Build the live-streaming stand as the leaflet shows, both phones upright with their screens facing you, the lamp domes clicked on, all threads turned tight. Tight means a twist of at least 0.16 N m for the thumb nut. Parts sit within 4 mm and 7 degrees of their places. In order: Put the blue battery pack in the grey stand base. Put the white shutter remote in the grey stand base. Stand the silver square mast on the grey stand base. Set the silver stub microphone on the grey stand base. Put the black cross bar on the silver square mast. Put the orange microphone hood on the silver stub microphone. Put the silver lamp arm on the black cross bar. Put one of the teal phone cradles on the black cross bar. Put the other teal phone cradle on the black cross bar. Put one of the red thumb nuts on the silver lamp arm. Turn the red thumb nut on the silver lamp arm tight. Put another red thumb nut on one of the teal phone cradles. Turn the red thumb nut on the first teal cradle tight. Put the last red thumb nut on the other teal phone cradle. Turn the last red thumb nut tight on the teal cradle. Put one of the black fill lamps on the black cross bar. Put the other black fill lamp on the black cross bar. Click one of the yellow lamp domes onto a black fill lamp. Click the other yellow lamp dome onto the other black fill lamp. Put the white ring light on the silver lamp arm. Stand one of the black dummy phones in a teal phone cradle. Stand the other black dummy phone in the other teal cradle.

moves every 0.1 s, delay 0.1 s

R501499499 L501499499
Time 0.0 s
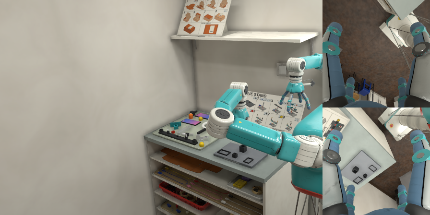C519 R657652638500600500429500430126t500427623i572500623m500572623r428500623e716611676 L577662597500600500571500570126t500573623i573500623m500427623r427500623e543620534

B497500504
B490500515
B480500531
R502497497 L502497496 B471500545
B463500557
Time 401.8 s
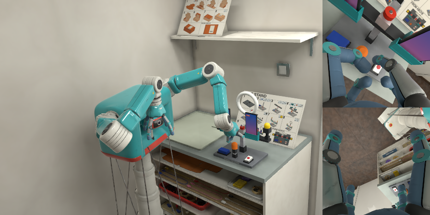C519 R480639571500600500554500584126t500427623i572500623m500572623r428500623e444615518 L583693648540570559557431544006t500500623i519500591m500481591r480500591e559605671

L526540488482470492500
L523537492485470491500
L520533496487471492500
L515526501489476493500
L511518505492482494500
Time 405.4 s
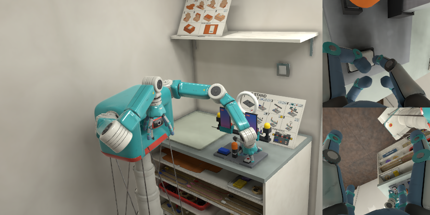C519 R480639571499600500554500584126t500427623i572500623m500572623r428500623e444616518 L600723645517584551498448586006t500500623i519500591m500481591r480500591e564635670

L495487496
L495490497
hold
L499497499
hold
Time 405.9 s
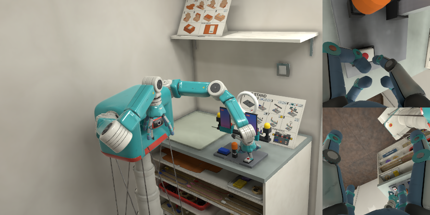C519 R480639571500600500554500584126t500427623i572500623m500572623r428500623e444616518 L598718643517584551498448586006t500500623i519500591m500481591r480500591e564631670

hold
L495492497500505504500
L489484492500511508500
L480474487499513507500
L471468484499512505500
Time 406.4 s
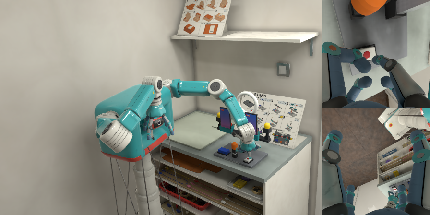C519 R481639571499600500554500584126t500427623i572500623m500572623r428500623e444616518 L596715641516585550507449585006t500500623i519500591m500481591r480500591e564629670

L465465486500507501500
L462467490500503497500
L464472492500500495500e484466489
L466477492500499496500e467457474
L468478493500498496500e455454468
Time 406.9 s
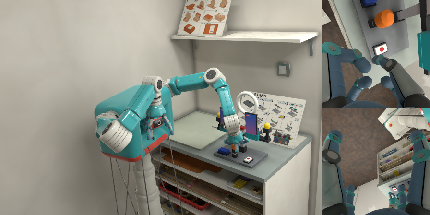C519 R481639571499600500554500584126t500427623i572500623m500572623r428500623e444615518 L578699634522585547517449584006t500500623i519500591m500481591r480500591e559611668

L470478494500498496500e454461472
L476482496500498497500e464473482
L483487497e476484490
L491493498e489493496
L496497499500500500500
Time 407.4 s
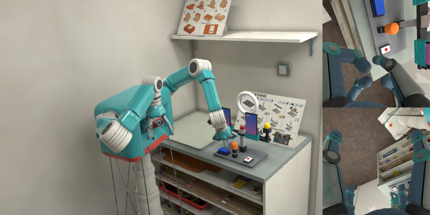C519 R480639571499600500554500584126t500427623i572500623m500572623r428500623e444616518 L564689631526584548512448585006t500500623i519500591m500481591r480500591e539593655

L499498500
hold
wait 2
Lt500503502i501500504m500499504r499500504
Lt500521507i508500518m500492518r492500518
Lt500547507i529500531m500471531r472500531
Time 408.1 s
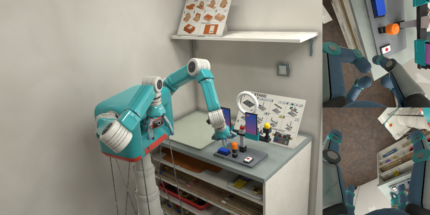C519 R480639571500600500554500584126t500427623i572500623m500572623r428500623e444616518 L564689631526584548512448585007t500501623i519500592m500481591r480500592e538592655

Lt500560500i542500528m500458528r458500528
Lt500551494i544500514m500456514r456500514
Lt500530492m500471502r472500502
Li514500498r487500498
Lm500495499
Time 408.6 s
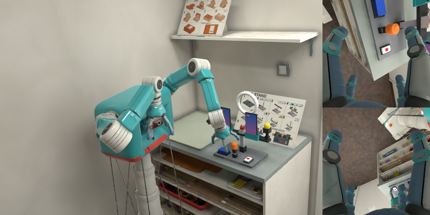C519 R480639571500600500554500584126t500427623i572500623m500572623r428500623e444616518 L564689631526584548512448585123t500569625i568500624m500432624r432500625e538592655

hold
hold
hold
hold
hold
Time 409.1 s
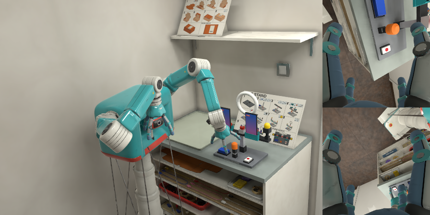C519 R480639571500600500554500584126t500427623i572500623m500572623r428500623e444616518 L564689631526584548512448585126t500573623i572500623m500427623r428500623e538592655

hold
hold
hold
hold
hold
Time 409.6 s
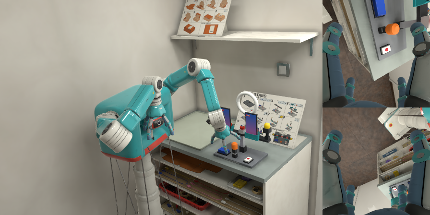C519 R480639571500600500554500584126t500427623i572500623m500572623r428500623e444616518 L564689631526584548512448585126t500573623i573500623m500427623r428500623e538592655

done
